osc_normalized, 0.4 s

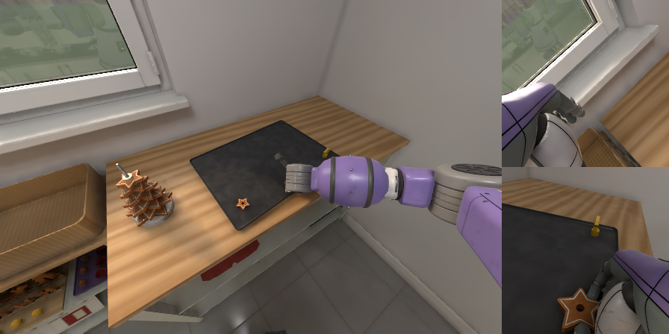R 525 -229 2, 37 15 -92, 39 -92 1, 19, tips 17 22 106, 17 69 107, 7 43 74, -10 40 65. L 440 448 345, 0 -1 -100, -99 -17 0, 96, tips 15 12 123, 21 -106 124, 4 -106 125, -13 -107 122. Base. Camera 141 -10 507, 68 -9 -73, -13 -99 0

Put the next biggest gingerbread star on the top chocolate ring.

[0.001, 0.002, 0.129, 0.004, 0.000, -0.001, 0.95, 0.000, 0.037, -0.009, 0.006, -0.036, -0.013, 0.000, 0.000, -0.031, -0.001, 0.001, -0.029, 0.000, 0.000, 0.000, 0.000, 0.000, 0.000, -1.00, 0.000, 0.000, 0.000, 0.000, 0.000, 0.000, 0.000, 0.000, 0.000, 0.000, 0.000, 0.000, 0.000, 0.000, 0.000]
